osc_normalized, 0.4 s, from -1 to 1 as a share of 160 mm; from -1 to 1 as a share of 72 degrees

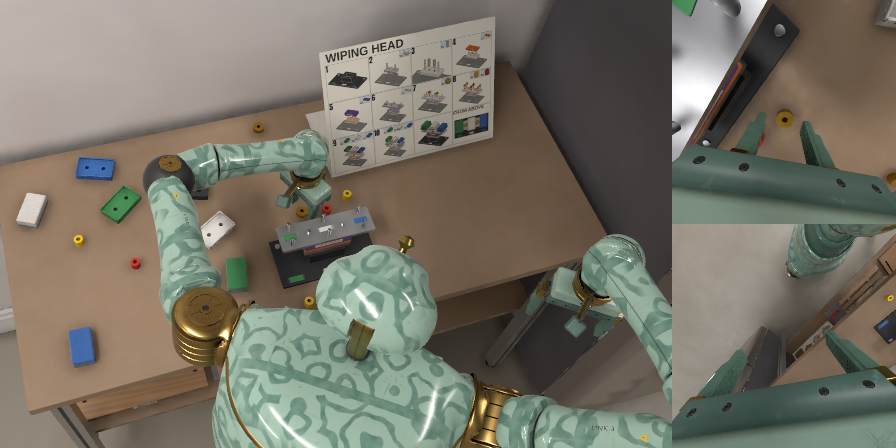R 300 -323 307, 0 0 -100, 0 100 0, 110. L 515 210 32, 0 0 -100, 47 88 0, 48. Base. Camera -357 3 1506, 50 7 -86, 30 -95 9

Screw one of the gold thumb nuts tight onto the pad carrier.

[0.000, 0.000, 0.000, 0.000, 0.000, 0.000, -1.00, -0.002, 0.002, -0.086, 0.000, 0.000, 0.000, 0.13, 0.000, 0.000, 0.000]
